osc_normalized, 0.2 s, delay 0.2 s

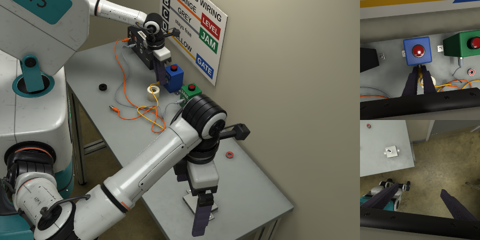R 383 -386 1273, 0 0 -100, 0 -100 0, 128. L 497 421 919, 14 -6 -99, 33 -94 11, 14. Base. Camera 181 -892 2062, 21 67 -71, 97 -22 8

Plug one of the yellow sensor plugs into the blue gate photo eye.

[0.000, 0.000, 0.000, 0.000, 0.000, 0.000, -1.00, 0.041, 0.016, -0.004, 0.003, -0.005, -0.001, 1.00, 0.000, 0.000, 0.000]
